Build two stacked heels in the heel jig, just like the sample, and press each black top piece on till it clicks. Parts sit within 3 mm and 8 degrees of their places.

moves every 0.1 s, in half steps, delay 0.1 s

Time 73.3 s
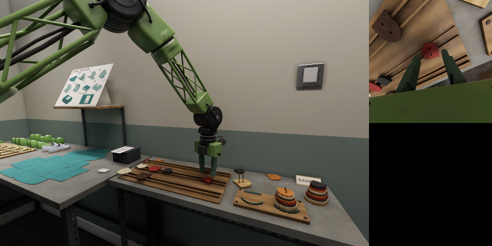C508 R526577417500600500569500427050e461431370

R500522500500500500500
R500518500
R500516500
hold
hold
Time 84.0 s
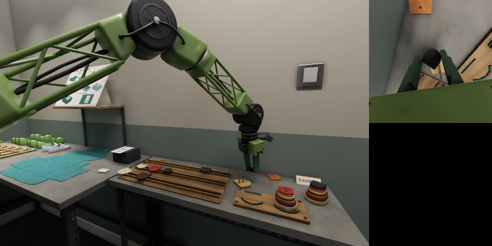C508 R576571416514599504514502401044e480450364

R517482424491570501500
R517480424489572498500
R517480424488572496500
R517480424490572493500
R517480424490572490500
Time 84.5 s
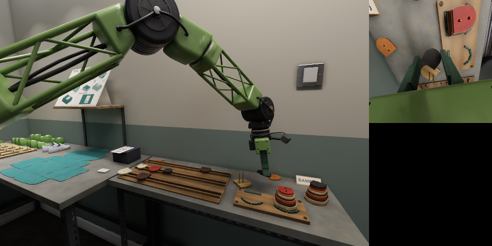C508 R581566395513598487449495414044e482447358

R518480421488572486500
R520482420487574485500
R516482432490564485500
R512486448492548486500
R507492468493530490500
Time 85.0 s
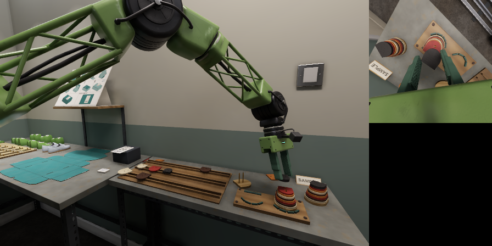C508 R585561376512595470409499459044e484447353

R504496488
hold
hold
R499514498
R499528498
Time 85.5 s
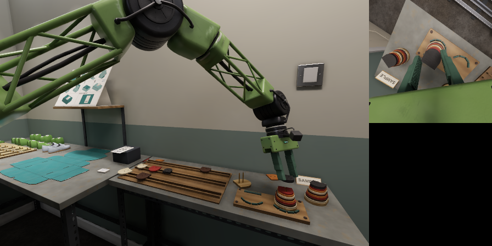C508 R585562375512594468407500464044e485447353

R500532500
R498524501503498500500
R500518500
R500514500500500500500
R500512500
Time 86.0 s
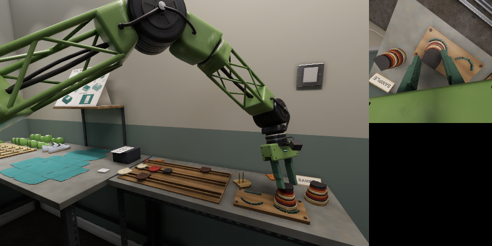C508 R585568374512594469407500463046e487450353

R500508500
R500508500
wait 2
R500514500
R500520500
R500524500
R500528500
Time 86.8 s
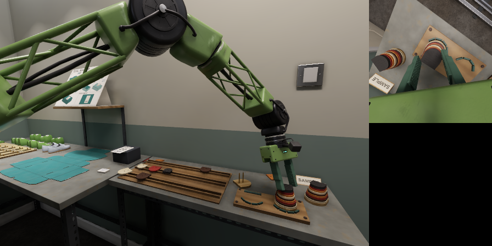C508 R585569375513594468407500463047e487451354

hold
hold
R499518498
R500508500
R500500500
R500496500
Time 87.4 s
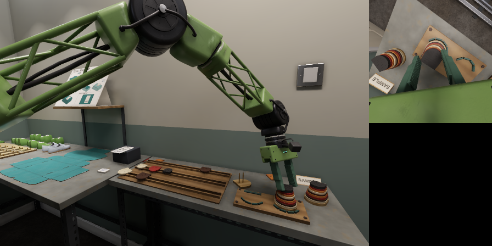C508 R585569375513594468407500463047e487451353

R500494500
hold
hold
hold
R500504500
R500508500
